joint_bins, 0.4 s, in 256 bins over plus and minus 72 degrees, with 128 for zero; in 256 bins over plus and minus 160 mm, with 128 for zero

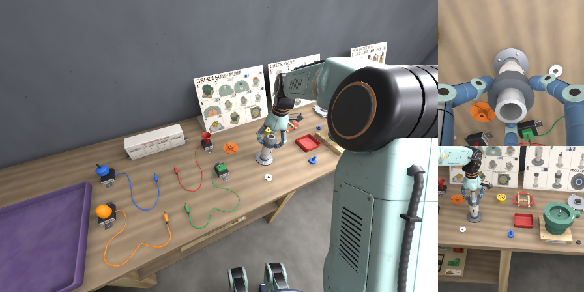R joints 7 23 84 1 62 -158, 522 -66 127, 0 0 -100, -87 49 0, 52, tips 0 -34 146, 29 17 146, -30 17 146. Torso joints 189. Camera 56 202 618, 68 -7 -73, -10 -100 0

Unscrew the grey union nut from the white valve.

128 128 128 128 128 110 67 128 128 128 128 128 128 128 128 128 128
